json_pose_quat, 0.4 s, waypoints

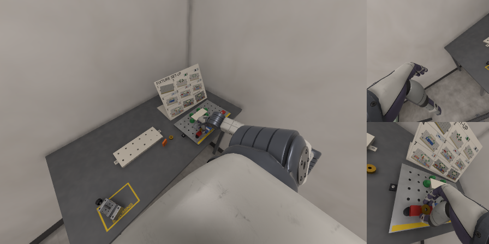R 364 -482 66, -1 -1 -100, 89 -46 -1, 28, tips 17 22 125, 24 63 126, 6 67 126, -10 40 66, -21 39 59. L 331 511 484, 0 0 -100, -100 0 0, 96, tips 15 12 123, 21 -106 124, 4 -106 125, -13 -107 122, -28 -104 102. Base. Head -45 50. Camera 104 -54 720, 45 -45 -77, -71 -71 0
{"right": {"position": [0.364, -0.482, 0.066], "rotation": [0.001, -0.854, -0.520, 0.007], "gripper": 0.028, "thumb": [0.017, 0.022, 0.125], "index": [0.024, 0.063, 0.126], "middle": [0.006, 0.067, 0.126], "ring": [-0.010, 0.040, 0.066], "little": [-0.021, 0.039, 0.059]}, "left": {"position": [0.331, 0.511, 0.484], "rotation": [0.000, 0.707, -0.707, 0.000], "gripper": 0.096, "thumb": [0.015, 0.012, 0.123], "index": [0.021, -0.106, 0.124], "middle": [0.004, -0.106, 0.125], "ring": [-0.013, -0.107, 0.122], "little": [-0.028, -0.104, 0.102]}, "base": [0.000, 0.000, 0.000], "head": [-0.784, 0.874]}

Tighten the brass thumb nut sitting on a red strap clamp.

{"right": {"position": [0.365, -0.484, 0.066], "rotation": [0.002, -0.843, -0.538, 0.003], "gripper": 0.009, "thumb": [0.015, 0.024, 0.125], "index": [0.024, 0.057, 0.126], "middle": [0.006, 0.057, 0.126]}, "left": {"position": [0.332, 0.511, 0.484], "rotation": [0.000, 0.707, -0.707, -0.001]}, "head": [-0.781, 0.874]}
